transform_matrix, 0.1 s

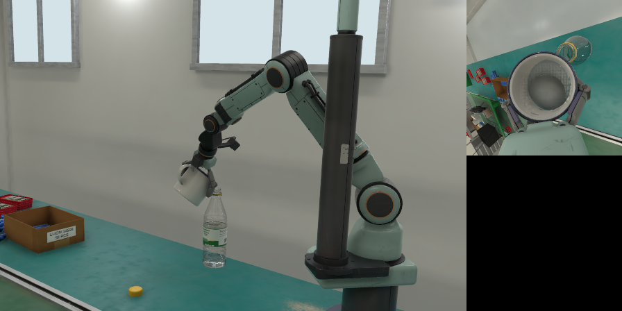R 408 296 227, 50 17 -85, -56 -68 -47, 80. Camera -770 408 498, 97 -17 -16, -17 -99 3
matrix: 0.657 -0.565 0.499 0.408 -0.713 -0.681 0.169 0.296 0.244 -0.467 -0.850 0.227; gripper: 0.080

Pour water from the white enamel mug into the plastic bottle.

matrix: 0.658 -0.566 0.497 0.408 -0.721 -0.664 0.199 0.296 0.218 -0.489 -0.845 0.228; gripper: 0.048
